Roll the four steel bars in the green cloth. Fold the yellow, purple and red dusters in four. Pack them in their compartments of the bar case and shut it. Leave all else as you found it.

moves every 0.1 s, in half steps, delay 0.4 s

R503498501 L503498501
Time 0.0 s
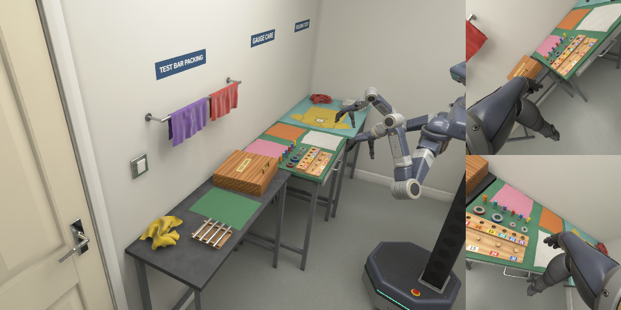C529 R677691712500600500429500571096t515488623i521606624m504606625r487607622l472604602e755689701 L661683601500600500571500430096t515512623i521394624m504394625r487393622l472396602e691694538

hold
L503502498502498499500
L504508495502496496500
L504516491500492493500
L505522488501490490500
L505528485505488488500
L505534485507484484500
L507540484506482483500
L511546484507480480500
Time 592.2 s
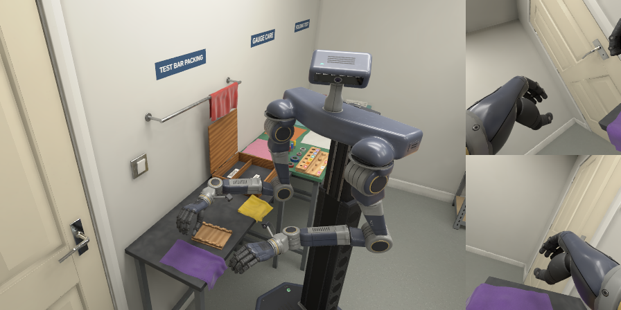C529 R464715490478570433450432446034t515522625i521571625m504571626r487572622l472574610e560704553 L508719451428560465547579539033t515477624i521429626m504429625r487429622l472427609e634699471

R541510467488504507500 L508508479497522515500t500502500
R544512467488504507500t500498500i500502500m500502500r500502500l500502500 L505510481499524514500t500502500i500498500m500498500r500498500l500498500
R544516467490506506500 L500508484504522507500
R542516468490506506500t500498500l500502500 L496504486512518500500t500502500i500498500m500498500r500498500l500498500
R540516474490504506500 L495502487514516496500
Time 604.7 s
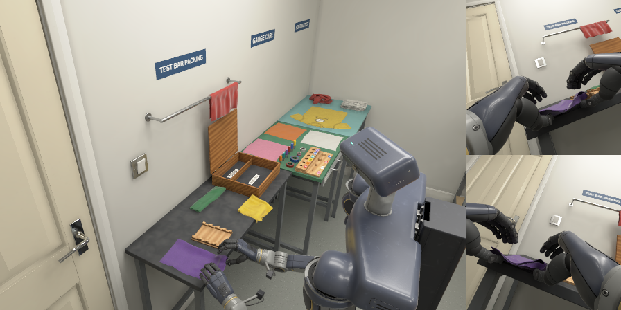C529 R495746489409542499459412523038t515520624i521573625m504573625r488572622l472574609e623735461 L485746469456541580541588477037t515479624i521427625m504427625r487429622l473426609e566735364

hold
hold
R502500499
hold
hold
hold
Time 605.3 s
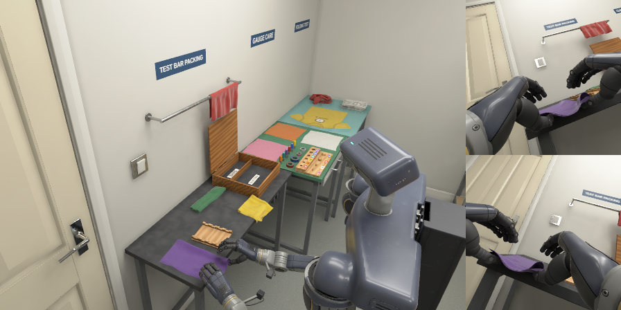C529 R495746489409542499459412523042t515518625i521575625m504575626r488576622l472578609e623735461 L485746469456541580541588477042t515482624i521425625m504424625r487424622l473422609e566735364

R503500501t500504499i500499500m500499499r500494500l500494500 Lt500497500i500501500m500501500r500506500l500506500
Rt500509499i500497500m500497500 L502500499498502501500t500491499i500504499m500502499
R504502500t500504500i500496500m500495500r500496500l500496500 L503502498t500498500i500501500m500501500
R505504497t500503500i500496500r500497500l500497500 L503504498500500500500t500494499i500503500m500502500r500503500l500502500
R505506497t500501500i500496500m500495500 L503504498t500499500m500503500l500502500
R503504498i500499500m500499500r500496500l500496500 L503504498t500497500i500504500m500505500r500504500l499504500
R503504498t500508498i500496499m500498499r500496500l500496500 L505504497t500498501i500504500m500505500
R503504498t500503500i500496500m500495500r500495500l500495500 L505504497i500504500m500505500r500505500l500505500
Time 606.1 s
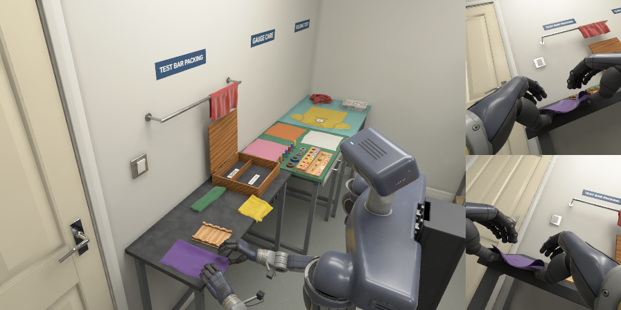C529 R496746490409542499459412523032t515524624i521571625m504571625r488570622l472572609e623735460 L485747468456542580540588476035t515477624i521427625m504426625r487430622l473428609e566735364

R503504498t500502500 L503504498t500497500i500504500m500505500
R503504498t500500501i500497500r500496500l500496500 L503504498t500495500i500504500m500505500r500505500l500505500
R503504498t500502501i500496500m500495500 L503504498i500504500m500505500
R503504498i500496500m500495500r500495500l500495500 L503504498t500496500i500504500m500505500r500504500l500505500
R503504498t500504500i500497500m500495500 L503504498t500496500i500504500m500505500l500503500
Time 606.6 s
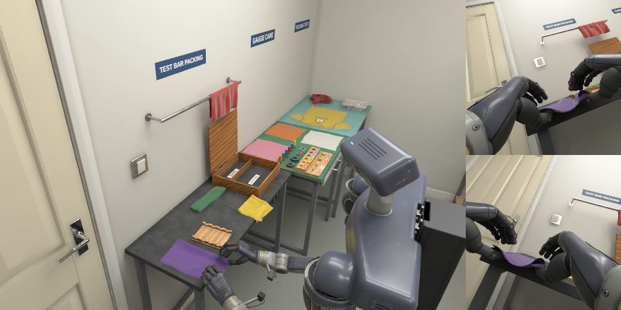C529 R496748489409542499459412523022t515529623i521567625m504566625r488565622l472566609e623735460 L486748468456542580540588476026t515473625i521432625m504433625r487435622l472433609e567735364

R505504497t500505500i500496500m500495500r500494500l500495500 L503504498t499496500i500504500m500505500r500506500l500505500
Rt500505500i500496500m500495500r500494500l500495500 L505504497t499496500i500504500m500505500r500506500l500505500
R504504500t500505500i500496500m500495500r500494500l501495500 L506504499t500495500i500505500m500505500r500506500l500505500
R504504500t500505500i500496500m500494500r500494499l501494500 L504504500t500495500i500505500m500505500r500506499l500506500
R503504498t500505500i500496500m500494500r500494499l500495500 Lt500495500i500505500m500505500r500506499l500505500
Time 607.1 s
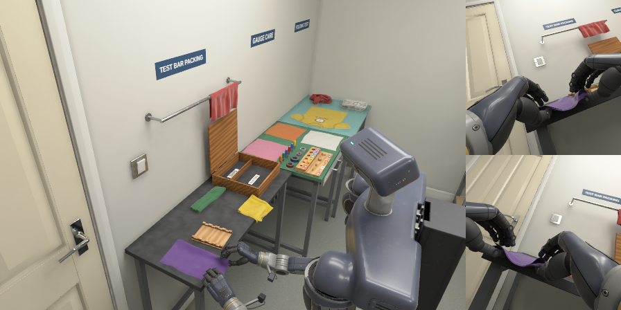C529 R497749489409541499459412523014t515532624i521562625m504559625r488559622l472560609e624735460 L487749468456542580541588476012t516467624i521439625m504441625r487441622l472440609e567735363

Rt500505500i500496500m500494500r500495500l500495500 L502500499t500495500i500505500m500505500r500505500l500506500
Rt500505500i500495500m500495500l500496500 Lt500494500i500505500m500506500
Rt500506499i500495500 Lt500492499i500506499
Rt500508499i500494499 Lt500497499i500507498
Rt500503499i500493498 Lt501487496i499507498m500506497
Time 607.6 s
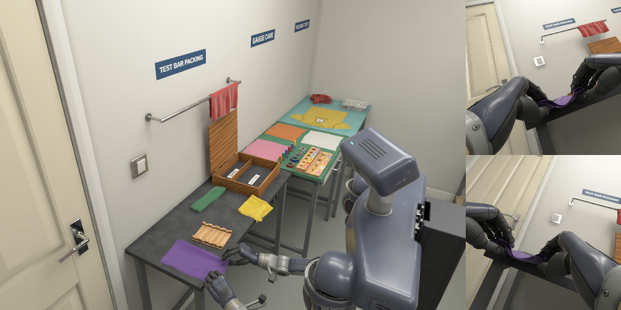C529 R497750488409542499459412523000t515539625i521555625m504551626r488549621l472552609e624735459 L487750468456542580540588476000t515461625i521445626m504448626r487451621l472448609e567735363

Rt501511496m501495497 Lt502479492i499511496m500508495
Rt501519493i499490496m501493496 Lt502473490i498513495m501509495
Rt502526490i499487495m501492496
hold
Rm501492496
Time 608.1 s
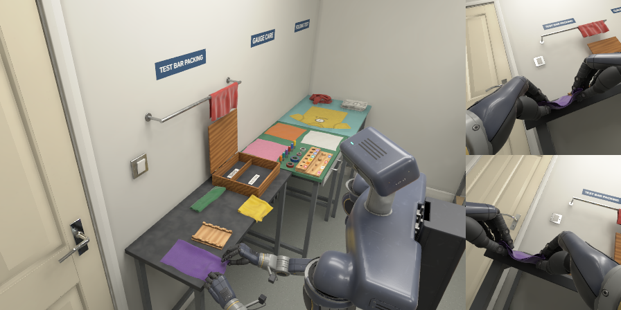C529 R497750488409542499459412523000t515538626i521552626m503549627r488547622l472549609e624735459 L487750467456542580540588476000t515462626i521448626m504449627r487453622l472451609e567735363

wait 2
Ri496488495
hold
R502496499497500499500 L502496499499500498500
R504490500496500498500 L502490499498500497500
R505484497496498493500 L502484499496500493500
R505480497494498490500 L501478497494500490500
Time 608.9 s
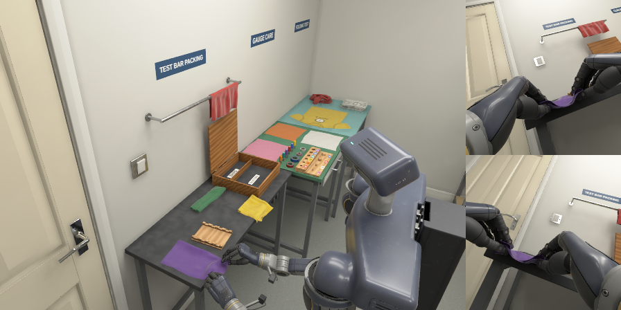C529 R497750488409542499459412523000t515541625i523552626m502549627r488547622l472549609e624735459 L487750467456542580540588476000t515460626i520447626m504449627r487453622l472451609e567735363

R506474499493500488500 L501474497493500488500
R507470500492500486500 L500470496493500488500
R506468499492500486500 L501466497492500486500
R505468497492500486500 L502464499492500486500
R506468499492500486500 L502468499493500488500
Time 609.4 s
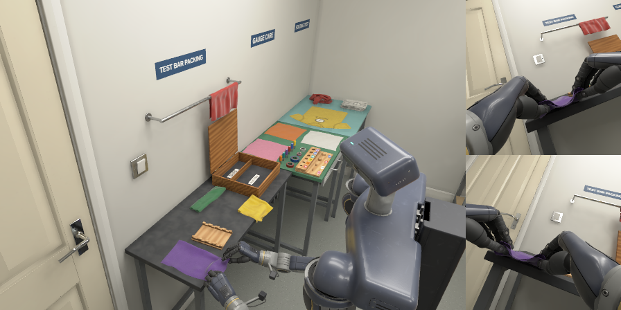C529 R498748488411546496455415526000t514541625i521553626m502549627r488547622l472549609e625735458 L487748467459546578545585473000t515460626i520447626m504449627r487453622l472451609e567734361

R504470500494500490500 L502474499494500490500
R502474499496500493500 L502476499495500491500
R502478499496500493500 L502478499496500493500i500514494
R503474498493500492500 L502476499496500493500
R503466498491500489500 L502468499494498490500
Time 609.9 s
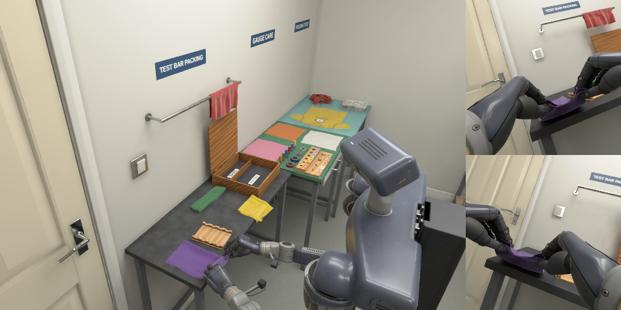C529 R499740488418557493444423532000t514541625i521553626m502549627r488547622l472549609e629734461 L487740467465557575555577467000t515460626i520447626m504449627r487453622l472451609e565734357

R503462498492500486500 L503460498492498486500
R503458501493500483500 L503456498492500486500
R503458501491500484500 L504456500492500486500
R504460502492502486500i499486494 L504456500493500488500e504512542
R504464500493502488500 L503460498494500490500e526516564
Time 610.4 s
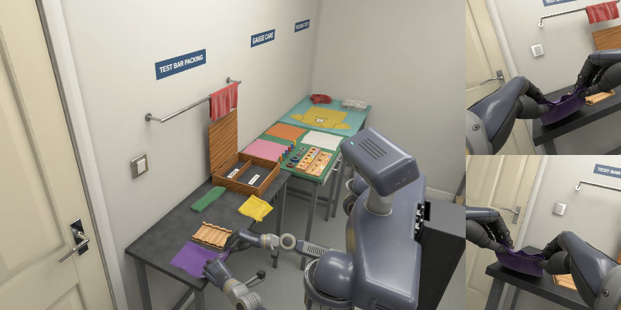C529 R500733487423562489438430535000t514541625i521553626m502549627r488547622l472549609e628735461 L487733466470563571562570464000t515459625i520447626m504449627r487453622l472451609e560733356

R504468500495500491500 L503468498495500491500e544516579
R503478501497500495500 L506480499497500495500e544508571
R502488499498500497500 L504492500498500497500e526502540
R501496497 L501496497e508500514
hold
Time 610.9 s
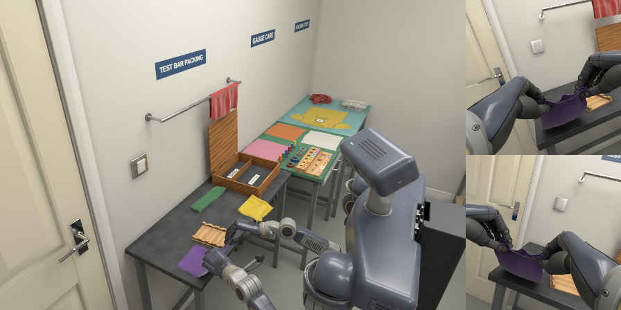C529 R501722487432571485430441541000t514542625i520554626m502549627r488547622l472549609e621736466 L488722466479571567570559460000t515459625i520446626m504449627r487453622l472451609e559735364

hold
hold
hold
hold
R502498499 L502498499e500498500
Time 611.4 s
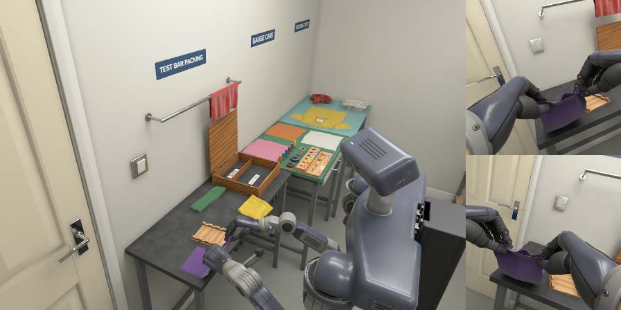C529 R501720487434573484428444542000t514542625i520554626m502549627r488547622l472549609e619736468 L489720466481573565572556459000t515459625i520446626m504449627r487453622l472451609e565736374

R502488499e500490500 L502488499e500490500
R502474499e500476500 L502474499e500476500
R502460499e500464500 L502462499e504464507
R502452499e498458504 L502452499e526458536
R503446501e494458506 L504446500e534456554
R502450499e498460504 L502448499e518458531
R502458499e500460500 L503458501e502458503
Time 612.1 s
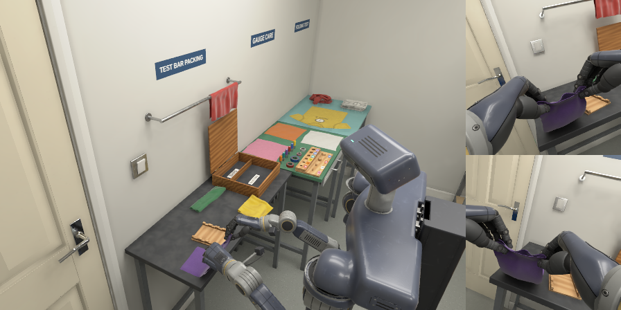C529 R501717487434573484428444542000t514542625i520554626m502549627r488547622l472549609e619734468 L489717466481573565572556459000t515459625i520446626m504449627r487453622l472451609e565734374

R502460499e502458499 L501460497e497460495
R501458497e500458500 L501458497e501458502
R502456499e500458500 L501456497e503458505
R502458499e500458500 L502458499e500458500
R502458499e502458499 L502460499e497458495
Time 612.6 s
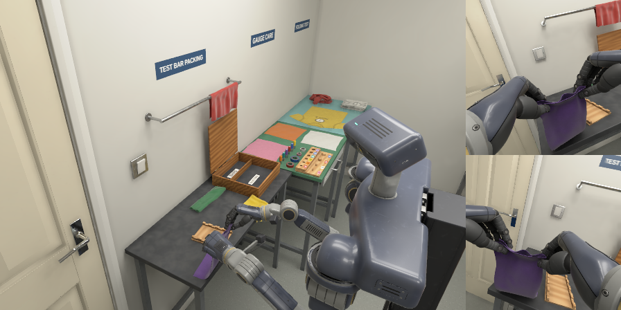C529 R501704487434573484428444542000t514542625i520554626m502549627r488547622l472549609e618723469 L489704466481573565572556458000t515459625i520446626m504449627r487453622l472451609e570722381

R502460499e502458499 L502460499e495458491
R502466499e504458495 L503466498e478460467
R502478499e506468494 L503478498e466468450
L502490499e478486471
R502498499 Le497498495
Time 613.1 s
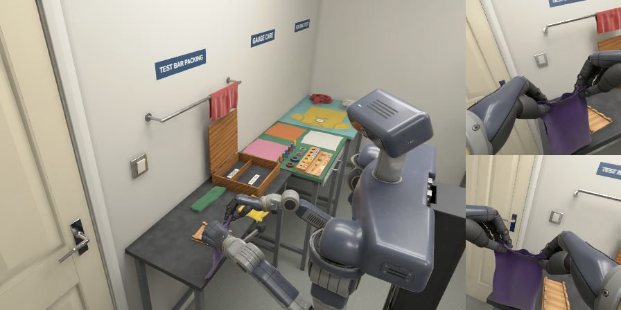C529 R501692487434573484428444542000t514542625i520554626m502549627r488547622l472549609e618711469 L489693466481573565572556459000t515459625i520446626m504449627r487453622l472451609e569711381

hold
hold
hold
hold
hold
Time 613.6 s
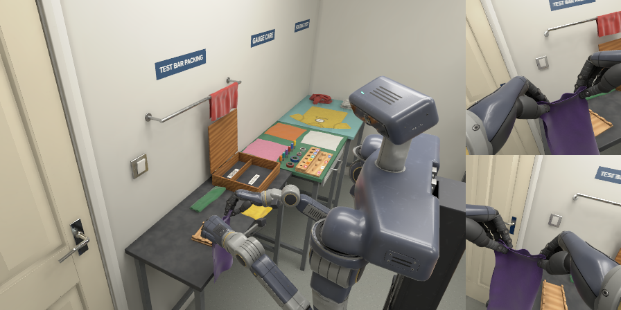C529 R501688487434573484428444542000t514542625i520554626m502549627r488547622l472549609e619704468 L488688466481573565572556459000t515459625i520446626m504449627r487453622l472451609e565704374

hold
hold
hold
hold
hold
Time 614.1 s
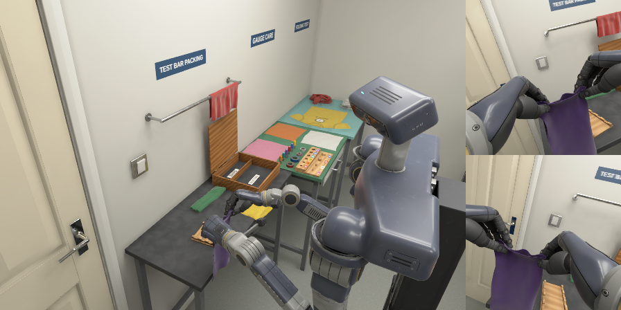C529 R501688487434573484428444542000t514542625i520554626m502549627r488547622l472549609e619704468 L489688466481573565572556459000t515459625i520446626m504449627r487453622l472451609e565704374

hold
hold
hold
hold
B500499500
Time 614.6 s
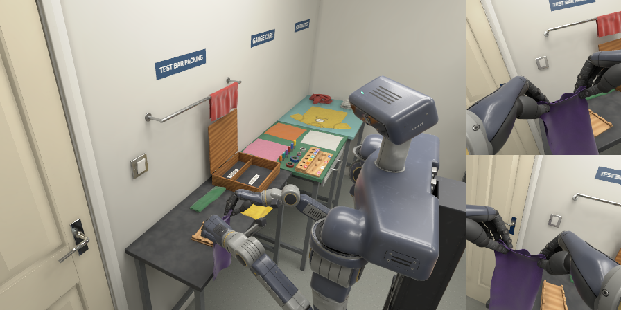C529 R501688487434573484428444542000t514542625i520554626m502549627r488547622l472549609e619704468 L489688466481573565572556459000t515459625i520446626m504449627r487453622l472451609e565704374

B500494500
B500484500
B499472500
B499461500
B499452500
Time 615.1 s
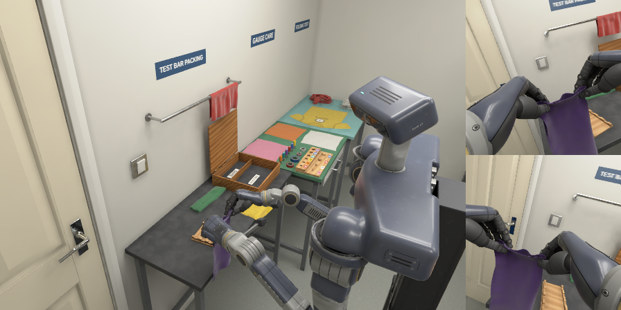C529 R501688487434573484428444542000t514542625i520554626m502549627r488547622l472549609e619704468 L489688466481573565572556459000t515459625i520446626m504449627r487453622l472451609e565704374

B499445500
B499441501
B499438501
B498437500
B498438500
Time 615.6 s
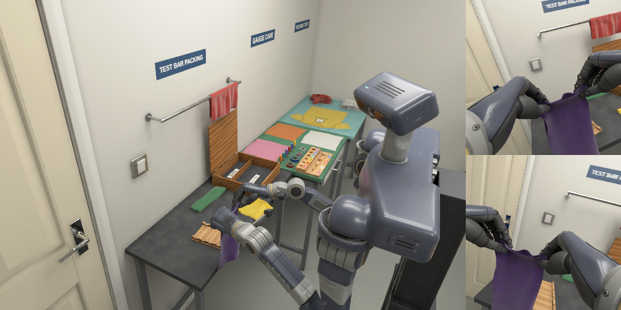C529 R509688501434573484428444542000t514542625i520554626m502549627r488547622l472549609e627704482 L497688480481573566572556459000t515459625i520446626m504449627r487453622l472451609e574704389

B499442500
B499448500
B499455500
B499464501
B499475501
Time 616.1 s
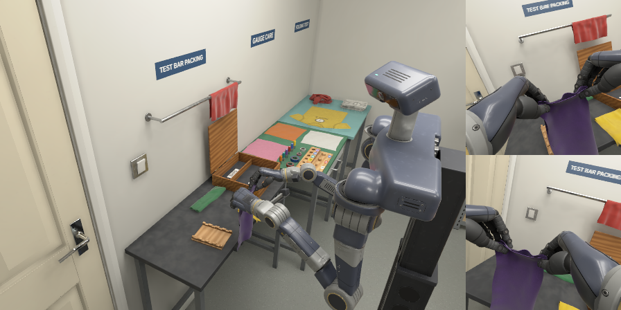C529 R526688530434573484428444542000t514542625i520554626m502549627r488547622l472549609e644704511 L514688509481573565572556459000t515459625i520446626m504449627r487453622l472451609e591704417

B500488500
hold
hold
hold
hold
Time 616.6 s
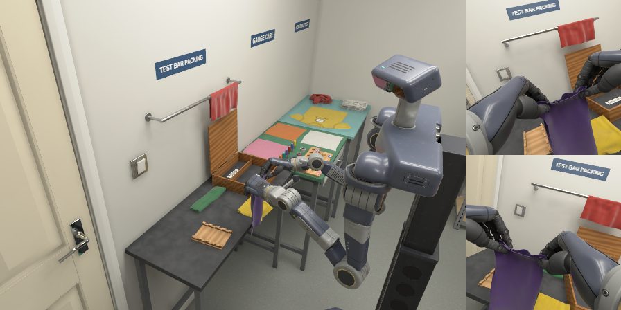C529 R538688550434573483428444542000t514542625i520554626m502549627r488547622l472549609e656704531 L526688529481573565572556459000t515459625i520446626m504449627r487453622l472451609e602704436

hold
hold
hold
hold
hold
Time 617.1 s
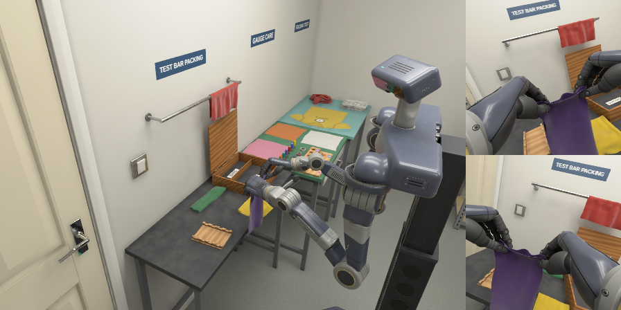C529 R538688550434573484428444541000t514542625i520554626m502549627r488547622l472549609e656704531 L525688528481573565572556459000t515459625i520446626m504449627r487453622l472451609e602704437

hold
hold
hold
hold
hold
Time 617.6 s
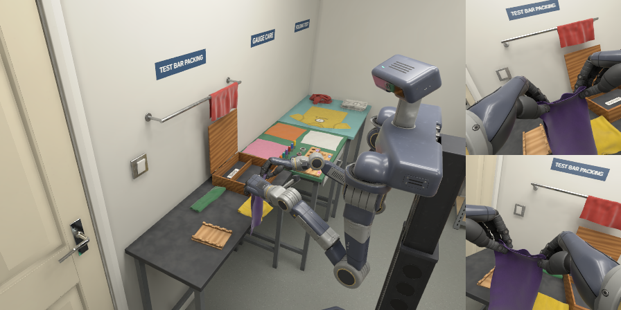C529 R538688550434573484428444541000t514542625i520554626m502549627r488547622l472549609e656704531 L526688529481573565572556459000t515459625i520446626m504449627r487453622l472451609e602704437

hold
hold
hold
R501506497 L501506497
R499512494499500498500 L499512494499500498500
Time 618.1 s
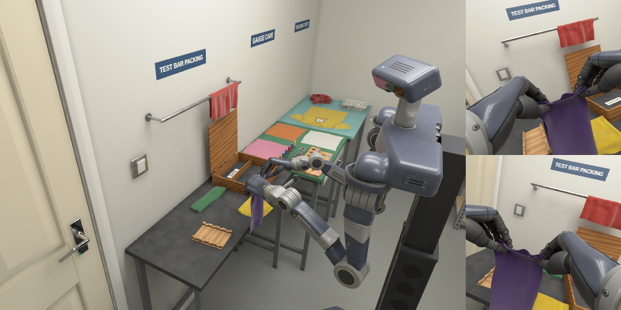C529 R538688550434573483428444541000t514542625i520554626m502549627r488547622l472549609e656704531 L526688529481573565572556459000t515459625i520446626m504449627r487453622l472451609e602704437

R497520490 L497520490e482496469
R497524490499500498500 L497526490498500497500
R499530494498500497500 L498530492498500497500
R501534497497500495500 L501532497498502497500
R500536500497500495500 L500534500498500497500
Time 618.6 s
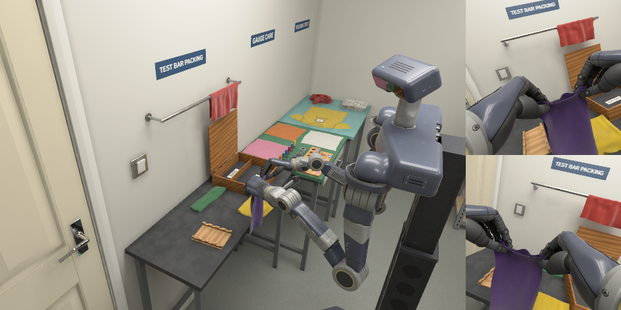C529 R538689550434573483428445542000t514542625i520554626m502549627r488547622l472549609e656704531 L525689528481574565572555459000t515459625i520446626m504449627r487453622l472451609e600704434

R498534501497500495500 L498536501497500495500
R496528505 L495528503497500495500
R491520508500500496500 L490520506497500495500e520508542
R482514513499502494500 L483516510495500496500e557510601
R477510516497502495500 L480516514495500496500e577500647
